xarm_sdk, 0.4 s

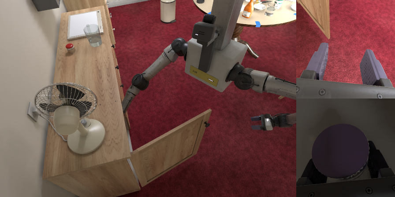R 763 -382 54, 81 -29 -50, -33 -94 1, 63. L 25 399 149, 41 -77 -50, -88 -47 0, 56. Camera 920 381 1301, -40 -46 -79, -69 72 -7
right.set_servo_cartesian([763.5, -382.0, 53.6, 179.4, -59.9, -18.9])
right.set_gripper_position(569)
left.set_servo_cartesian([25.2, 399.4, 148.7, 179.6, -60.1, -61.6])
left.set_gripper_position(509)

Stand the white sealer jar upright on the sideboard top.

right.set_servo_cartesian([751.2, -378.5, 69.7, 179.4, -59.9, -18.9])
right.set_gripper_position(480)
left.set_servo_cartesian([25.6, 398.7, 148.5, 179.6, -60.1, -61.6])
